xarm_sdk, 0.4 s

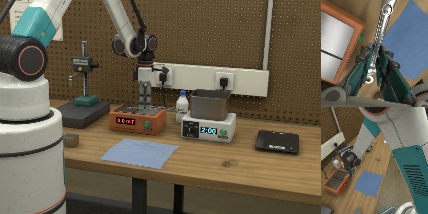R 557 224 151, 0 -1 -100, -49 -87 1, 15. Camera -181 -1283 617, 46 85 -27, 88 -47 2
arm.set_servo_cartesian([556.7, 224.5, 150.7, 179.5, -0.2, -29.5])
arm.set_gripper_position(109)

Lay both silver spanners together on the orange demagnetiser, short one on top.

arm.set_servo_cartesian([567.6, 328.0, 150.4, 179.8, 0.0, -44.4])
arm.set_gripper_position(56)
